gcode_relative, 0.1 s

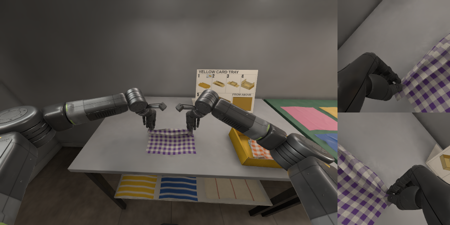R 543 -95 913, -21 -1 -98, 96 19 -21, 0, tips 14 42 125, 22 52 126, 2 50 125, -13 47 122, -28 49 109. L 546 111 920, -17 0 -98, -97 16 17, 0, tips 18 -36 125, 22 -50 126, 2 -47 124, -13 -46 122, -28 -49 109. Base. Head 2 34. Camera 118 3 1358, 78 3 -62, 4 -100 0

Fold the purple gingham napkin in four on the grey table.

T1 G91 G1 X-2.4 Y0.0 Z-1.3 A0.0 B0.5 C0.0 S0.0
T2 G91 G1 X-2.0 Y-0.1 Z-0.9 A0.0 B0.4 C0.0 S0.0
